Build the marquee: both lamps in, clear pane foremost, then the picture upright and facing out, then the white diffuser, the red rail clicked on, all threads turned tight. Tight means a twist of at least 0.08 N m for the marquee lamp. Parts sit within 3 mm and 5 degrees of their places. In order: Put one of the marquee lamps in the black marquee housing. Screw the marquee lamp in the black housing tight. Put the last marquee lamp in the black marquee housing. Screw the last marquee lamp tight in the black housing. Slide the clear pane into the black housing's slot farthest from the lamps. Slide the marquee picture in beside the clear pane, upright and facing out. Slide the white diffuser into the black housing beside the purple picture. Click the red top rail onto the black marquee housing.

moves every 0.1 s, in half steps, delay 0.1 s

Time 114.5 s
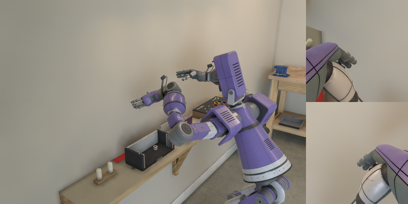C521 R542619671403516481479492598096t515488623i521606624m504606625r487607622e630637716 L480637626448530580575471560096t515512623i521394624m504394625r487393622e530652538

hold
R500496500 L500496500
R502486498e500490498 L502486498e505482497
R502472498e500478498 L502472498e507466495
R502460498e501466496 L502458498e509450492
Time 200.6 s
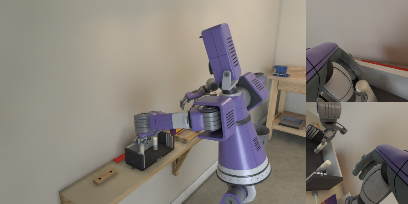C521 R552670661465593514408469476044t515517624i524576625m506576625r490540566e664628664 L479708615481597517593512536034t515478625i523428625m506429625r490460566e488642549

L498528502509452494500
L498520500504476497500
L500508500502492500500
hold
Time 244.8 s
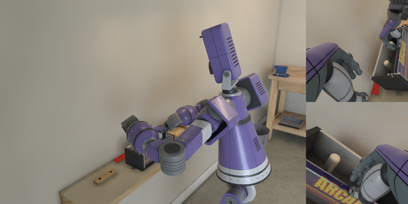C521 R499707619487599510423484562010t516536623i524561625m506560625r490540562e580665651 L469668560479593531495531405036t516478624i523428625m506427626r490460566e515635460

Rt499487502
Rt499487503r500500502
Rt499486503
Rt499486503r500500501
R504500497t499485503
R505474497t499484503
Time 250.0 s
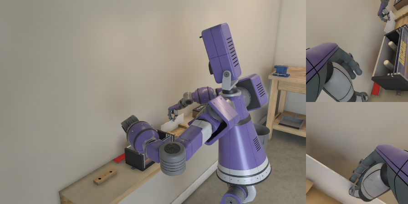C521 R531710708493600506424491564002t515537625i524556625m507553626r490540566e625647673 L469668560479593531495531405036t516478624i523428625m506427626r490460566e515635460

Ri500495500
Rt502522491i498491496m499488494r500500499
Rt506542476i495483490m497479487r500500497
Rt510553460i493476484m496473481
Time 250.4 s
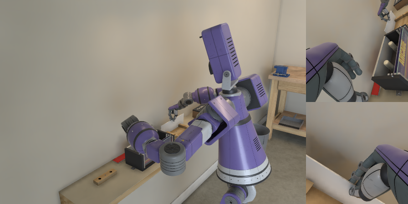C521 R531710708493600506424491564000t515539624i524552625m507552625r490540565e625647673 L469668560479593531495531405036t516478624i523428625m506427626r490460566e515635460

R500496500r500500497
R500476500t509550462m496473481r500500497
R500452500m496472480
R500426500i494475485r500500497
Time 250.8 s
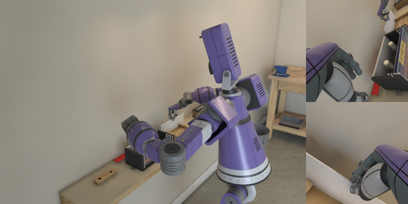C521 R531707708493600506424490564000t515541623i523552624m507552625r490540561e626645674 L469668560479593531495531405036t516478624i523428625m506427626r490460566e515635460

R500404498
R495394487r500501497e507458507
R490404471e499462506
R476428442e489476504
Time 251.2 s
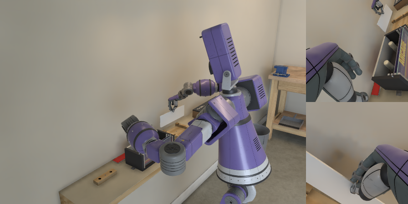C521 R531687706493600506424490564000t515541623i523552624m506551625r490541558e628637675 L469667560479593532494531405036t516478624i523428625m506427626r490460566e515635460

R465464415r500501498e474494503
R458486400e464502501
R459500396
R460504400
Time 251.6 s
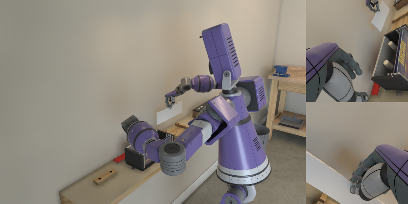C521 R523680687493600506424490564000t515541623i523552624m506551625r490542556e620637676 L469668560479593531495531405036t516478624i523428625m506427626r490460566e515635460

R460506400
R459506398
R459506398e430508487
R459506396
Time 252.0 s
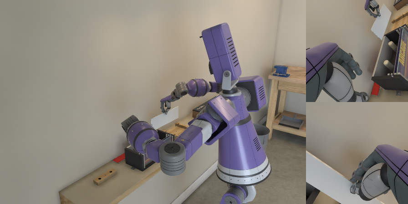C521 R515681665493600506424490564000t515541623i523552624m506551625r490542556e606640673 L469668560479593531495531405036t516478624i523428625m506427626r490460566e515635460

R459504396
R461506398
R459504398e417508463
R459504398e414506456
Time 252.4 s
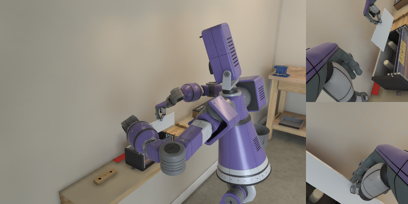C521 R506682642493600506424491564000t515541623i523552624m506551625r490542556e588643666 L469668560479593531495531405036t516478624i523428625m506427626r490460566e515635460

R460504402e421506451
R467504417e434508454
R476500440e454504464
R490502469
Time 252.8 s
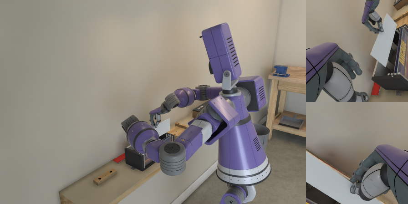C521 R498683623493600506424491564000t515541623i523552624m506551625r490542556e573644657 L469668560479593531495531405036t516478624i523428625m506427626r490460566e515635460

hold
hold
hold
R498506500498496500500
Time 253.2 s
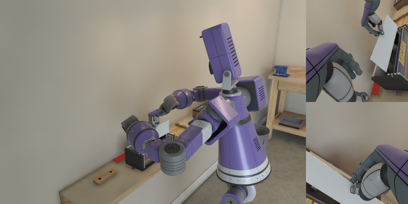C521 R497683621493600506424491564000t515541623i523552624m506551625r490542556e573644656 L469668560479593531495531405036t516478624i523428625m506427626r490460566e515635460

R498512500498494502500
R500514502501494504500
R500514500
R500514500500498502500
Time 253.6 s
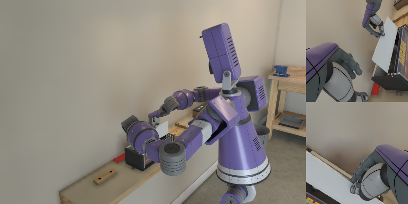C521 R497685621491599506422489561000t515541623i523552624m506551625r490542556e574646657 L469668560479593531495531405036t516478624i523428625m506427626r490460566e515635460

R500512500
R503508504
R503504505
R502506502
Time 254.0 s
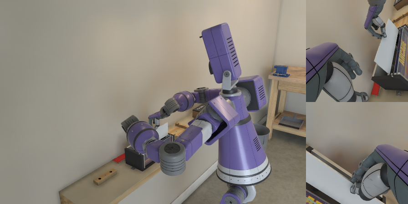C521 R497688621490599506421489561000t515541623i523552624m506551625r490542556e575647657 L469668560479593531495531405036t516478624i523428625m506427626r490460566e515635460

R500510498502500498500
R497516496504500497500
R497518496
R500512498
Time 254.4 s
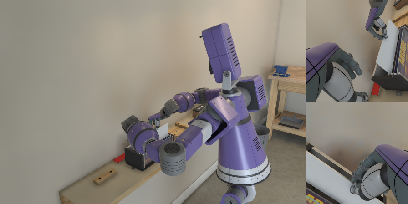C521 R497690621492599507421489561000t515541623i523552624m506551625r490542556e575649656 L469668560479593531495531405036t516478624i523428625m506427626r490460566e515635460

hold
hold
hold
R500518500t508545469i495478488m497475483r500501499
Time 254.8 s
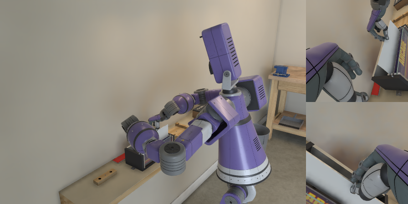C521 R497691621492599507421489561000t515541623i523552624m506551625r490542556e575649656 L469668560479593531495531405036t516478624i523428625m506427626r490460566e515635460

R500538500502500498500t507539476i496482490m497479486
R500546498t505533483i497486493m498482490e501516494
R500544498t504526488i497490495m498485492e501514496
R500540498t503521491i498492496m498488493
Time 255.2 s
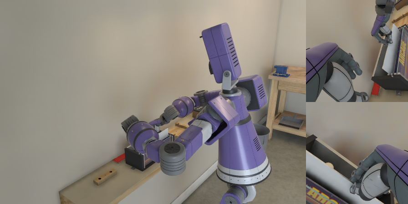C521 R497700621493599508421489561000t515540624i523553625m507552626r490543555e575652655 L469668560479593531495531405036t516478624i523428625m506427626r490460566e515635460

R500536500t503519493i499492497m498489494
R500528500t503517493i499493497m500490495
R500520500t503517494i499494498m504492496r500500501
R500510500t502516494
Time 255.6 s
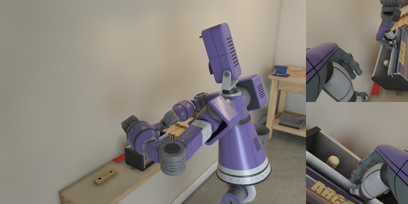C521 R497707621493599508421489561000t515540624i524553625m506552626r490543555e576656654 L469668560479593531495531405036t516478624i523428625m506427626r490460566e515635460

Rt501515495
R500500500t501514495i498494498m499490495
hold
Rt500511496i499496498m498493496
Rt500504499i500499499m499498499
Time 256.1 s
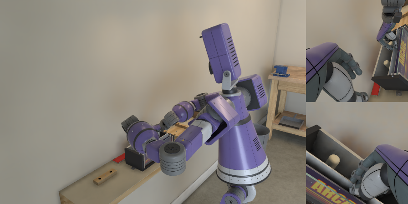C521 R497707621493599508421489561000t516539624i524553625m507552626r490543556e576656654 L469668560479593531495531405036t516478624i523428625m506427626r490460566e515635460

Rt500499500i500501500m500501500
Rt500498500i500501500m501501500
Rt500498500i500502500m500501500
Rt500497500i500502500m500502499
Rt500493500i500505500m500507499r500499501
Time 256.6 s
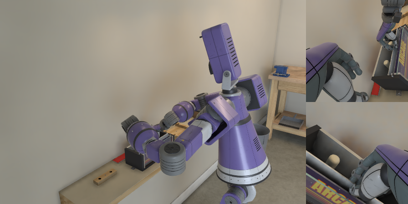C521 R497707621493599508421489561001t516539624i524555625m507554626r490543556e576656654 L469668560479593531495531405036t516478624i523428625m506427626r490460566e515635460

Rt499491500m500507499r500499505
Rt499490501m499505500r500497506
Rt499490501r500498507
Rt499490502r500499505
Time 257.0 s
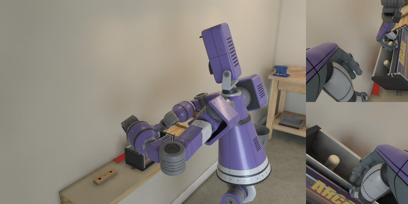C521 R497707621492599508421489561009t516536623i524560625m507561625r490541561e576656654 L469668560479593531495531405036t516478624i523428625m506427626r490460566e515635460

Rt499489502
Rt499489503i499501500r500500502
Rt499488503
R504504497
Rt499488503 Lt507494500i498493500m498506500
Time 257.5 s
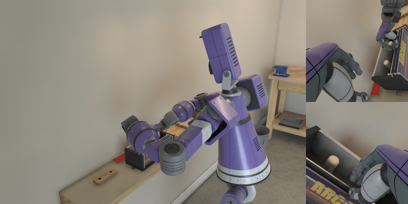C521 R496707621492599508421489561012t515534623i523561625m506561625r490540566e576656654 L469668560479593531495531405036t516478624i523428625m506427626r490460566e515635460

Rt499487503 Lt508490501i498491501
Lt509481495i497491500m498509497
Rt499486503 Lt508479493i499491500m500509497
Rt498485502 Lt507480492i499491500m500509497
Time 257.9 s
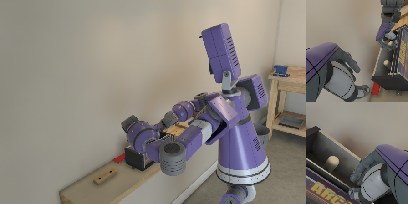C521 R496707621492599508421489561012t515534624i523561625m506561625r490540566e576656654 L469668560480593531495531405018t526460621i521417626m504437623r490460566e515635460

Lt505481489i500493500m501508496
Rt498484502 Lt504482488i500495500m500508496
Lt502483487i500495500m500508496
Rt498484503 Lt501485487m500508495
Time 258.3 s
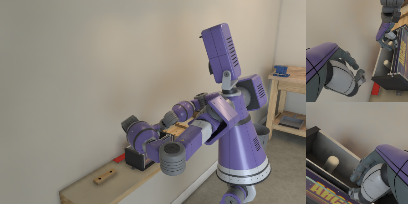C521 R496707621492599508421489561012t515534624i523561625m506561625r490540566e576656654 L469668560480593531495531405000t532438608i521409626m504448619r490460566e515635460

Rt498483503 Lt501488490i500497500m500507495
Lt501491493i500497500m500507495
Lt500492495i500497500m501507495
Rt498482502 Lt500493496i500497500m501506495
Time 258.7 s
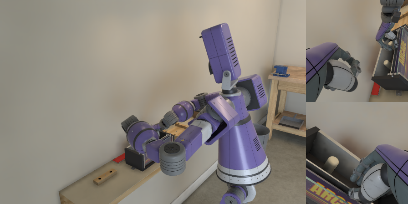C521 R496706621492599508422489561013t515534624i523561625m506561625r490540566e576656654 L469668560480593531495531405000t533424597i521404626m505457613r490460566e515635460

Lt500493493i500497499m502506494
Lt500495492i500496500m501506494
Rt498481502 Lt500498497i500497500m500506494
L502498498t500500498i500497499m500506493
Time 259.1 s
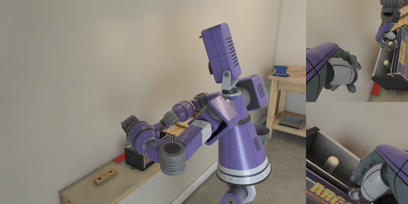C521 R496706621492599508422489561013t515533624i523561625m506561625r490540566e576656654 L469668560480593531495531405000t533418590i521399626m506465605r490460566e515635460

Li501494498m500505493
Lt500499498i501495498m500505493
Rt498481501 L502500500t500499498i500499500m499503494
Rt498480501 Li500499500m499502495
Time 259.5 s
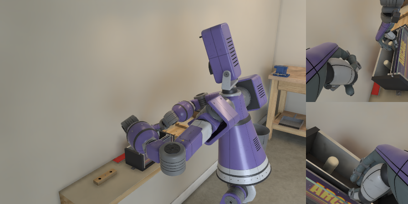C521 R496706621492599508422489561013t515533624i523561625m506561625r490540566e576656654 L469668560479593531495531405000t533418589i521394624m506471596r490460566e516635460

Rt498480502 Lt500500498i500501500m500501496
L495498497496500501500i500498499m500500497
L483498495491498504500t499499498i500498499m500500497
L470496494485498507500t499499498i500501500m500500497e480474510
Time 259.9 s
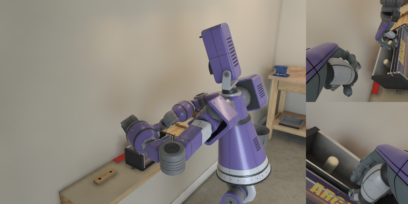C521 R496706621492599508422489561014t515532624i523561625m506561625r490540566e576656654 L467668559478593528495528404000t532418587i521393623m505471591r490460566e514634461

L460492494481498508500i500502501m500500497e471462516
L451488498478496511500m500500497
Rt498480502 L444486507476496513500i500501501m500499497
L441482520476496513500i500499500
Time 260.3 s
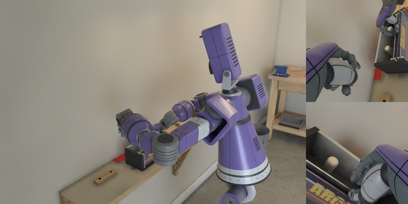C521 R496706621492599508422489561014t515532624i523561625m506561625r490540566e576655654 L457665558471595513495512401000t532418587i521394624m505471587r490460566e507626467

Rt498480503 L440480534476496513500i500498499m500499497e445466562
Re500502502 L445482552480496510500m500499497e441486573
L454492566483494507500e443506581
L457498582489492504500m500499497e443516593
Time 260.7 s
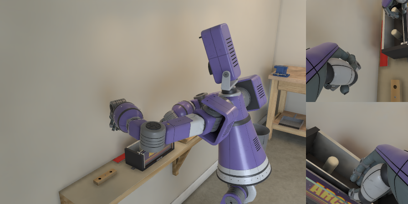C521 R496706621492599508422488561015t515531625i523561625m506561625r490540566e575655654 L444661568464593497498496400000t532418588i521393624m505470584r490460566e495622482

L469516588493492497500m500499497e449532594
L480524585496490493500m500499497e461546589
L490538582500486488500m500499497e471560589
L496546574503484483500m500499497e483566581
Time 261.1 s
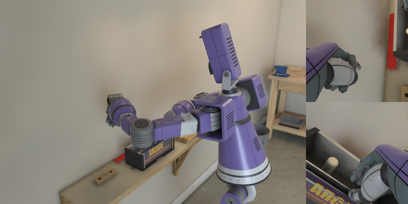C521 R496706621492599508422489561015t514532625i523561625m506561625r490540566e575655654 L439667586470595491506492400000t532418588i521393624m505468580r490460566e485631502

Rt499481501 L504558562504482479500m500499497e494572571
L512568551504480477500e502574563
Rt500481501 L513566536502482477500m500499498e510566549
L516564527502484477500m500499498e514560542
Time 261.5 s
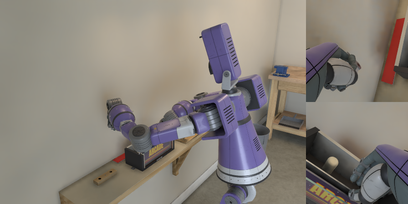C521 R496706621492599508422489561015t515531624i523561625m506561625r490540566e575655654 L442681598489599490518492402000t532418588i521393624m506467577r490460566e485647516

L518556517500486480500m500499498e514550530
L514544509501488485500m500499498e512538520
Rt500482502 L509530504500492490500m500499498e509524513
L504512501m500499498e503510505
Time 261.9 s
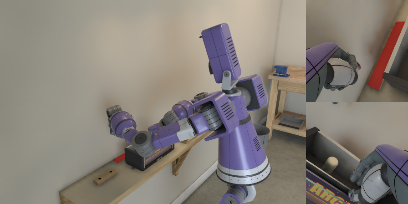C521 R496706621492599508422489561015t515531624i523561625m506561625r490540566e575655654 L445691600503599490526490404000t532418588i521393624m506466574r490460566e488655521

Rt500483503 Lm500499498
hold
Rt500483503 Lm500499499
Lt500499499
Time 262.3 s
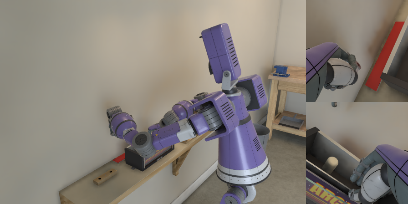C521 R496706621492599508421489561014t515532624i523561625m506561625r490540566e575655654 L445692600503599490526489404000t532418588i521393624m506465572r490460566e488655521

R505494495t501483502 L500516500
R507468495 L500542500
R511440504502496502500t500496500 L502562500t500498499
R522426516503490504500t500512499e521458533 L502572500
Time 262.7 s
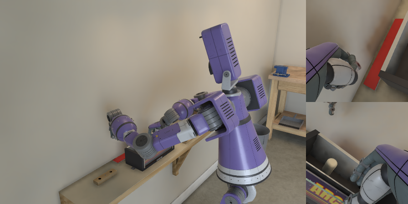C521 R498699621492599508421489560029t515517626i523561625m506561625r490540566e576652656 L445700600503599490526489404000t532419588i521393624m506464572r490460566e489659521

R541432531505482503500t500515498 L500580502
R559448541507474505500t500512498 L500580502
R571460549509470504500 L502580502500498500500
R573466549509468504500e609466554 L500576500
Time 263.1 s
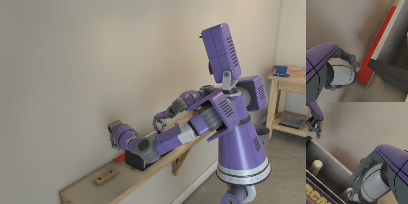C521 R509687629486598512412483544014t515532624i523561625m506561625r490540566e591645668 L445717601503599490526489404000t532418589i521393624m506464572r490460566e493665523

R575468550509468504500e622462547 L500568500
R575472550509468504500e629464535 L500556500
R576470552509468506500e639464523 L498540490502502502500
R576470552509468506500 L493522475503504504500
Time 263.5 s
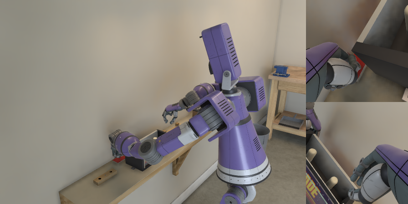C521 R525680641479597515405476520014t515533624i523561625m506561625r490540566e619637676 L445729600503600491526490404000t532418589i521393624m506464572r490460566e495668525

R573470549509468504500 L490512461503506505500i501498499
R573472549507468505500 L486510452503508505500t500499499i501498499
R574470553507468505500 L479510447505508507500i501498499
R574470553509468504500 L471510447506508511500i501497499
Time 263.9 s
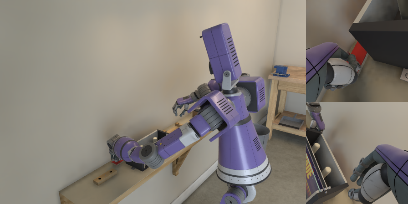C521 R542673651471595515404472495014t515533624i523561625m506561625r490540566e649629671 L442730591498600495521496402000t532418588i522390622m506464572r490460566e496669517

R562474545509472504500 L465510448507510513500i501496498
R548478535507478505500 L463512448507510513500
R529486523503486504500 L465510448507508513500i499502500
L471506445504506511500i498504501
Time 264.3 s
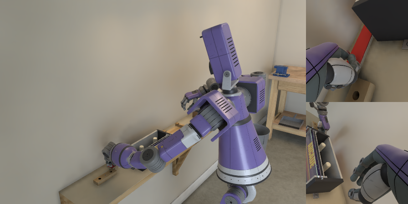C521 R552668659465593514408469478014t515533624i523561625m506561625r490540566e665626663 L434732581487599502514504401000t532417588i522387621m506464572r490460566e497670511

R500500502 L471506445504506507500
L465506448503504505500
L459506449501504506500
L460506451501504506500
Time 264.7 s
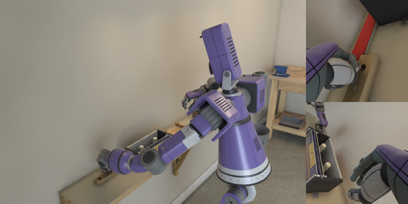C521 R552668659465593514408469477014t515533624i523561625m506561625r490540566e665626663 L427732570482598506510508401000t532417588i521390622m506464572r490460566e497669509

L460506451501504506500
L458506451501504506500
L468492463i500501500
L486472482498502502500
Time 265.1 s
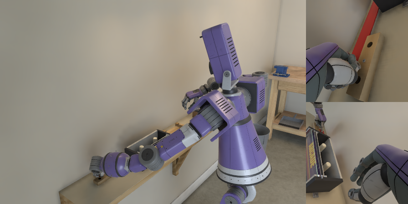C521 R552668659465593514408469477014t515533624i523561625m506561625r490540566e665626663 L419732561479597509507511401000t532417588i520391623m506464572r490460566e495667512

L495456493i499500500
L500454498
L500466500
hold
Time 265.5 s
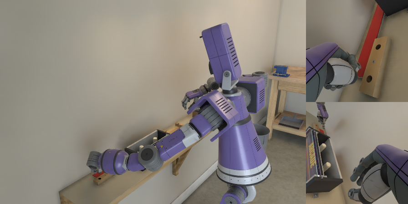C521 R552668659465593514408469477014t515533624i523561625m506561625r490540566e665626663 L419723560478597509507510401000t532418588i519392623m506464572r490460566e495664507

hold
hold
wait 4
L498502500
hold
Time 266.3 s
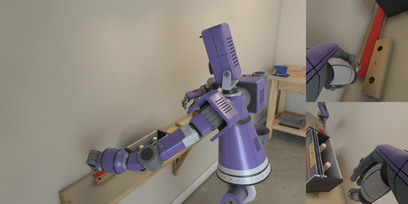C521 R552668659465593514408469477014t515533624i523561625m506561625r490540566e665626663 L418723560478597509507510401000t532418588i519392623m506464572r490460566e494664507

hold
L503500504500498500500t500502503i501504501m500500504
L511498522499486496500t493539531i503523503m500478543e505500483
L523498542498474492500t485570535i504518502m501459550
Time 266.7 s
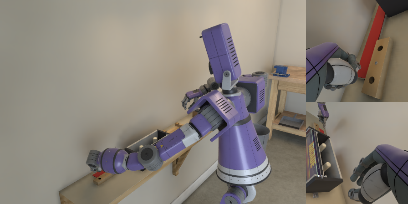C521 R552668659465593514408469477014t515533624i523561625m506561625r490540566e665626663 L419723561479597508509510401000t532419591i520396625m505465576r490460566e495664506

L529500553500468490500t488565527m501459538
L532498561502466489500t488542508i502504498m501471512
L532496561502466489500i501503499m500485504
L533496563502464489500
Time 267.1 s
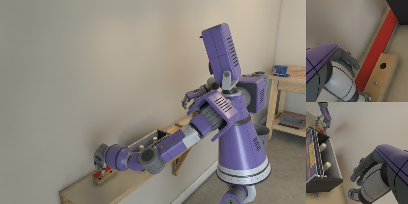C521 R552668659465593514408469477014t515533624i523561625m506561625r490540566e665626663 L425723573484599504533509406055t518488625i524414625m506422623r490460566e496666504

L531498561500464490500
L533498563500464488500
L533498563500462488500
L531498561502462489500
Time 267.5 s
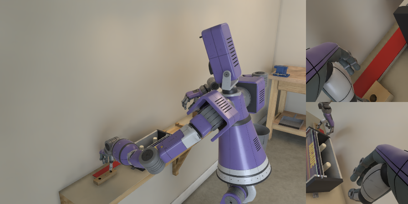C521 R552668659465593514408469477014t515533624i523561625m506561625r490540566e665626663 L433722587492600500557505418061t515491624i524415625m506416625r490460566e496669510

L531498561502464489500
L528502560500466490500
L516524542499476494500
L506546521500488498500
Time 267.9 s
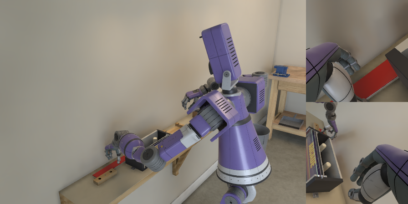C521 R552668659465593514408469477014t515533624i523561625m506561625r490540566e665626663 L439723599499600500576500435061t515491624i524415625m506415625r490460566e498673521

L502548508
L500538502
L500522500500500500500
hold
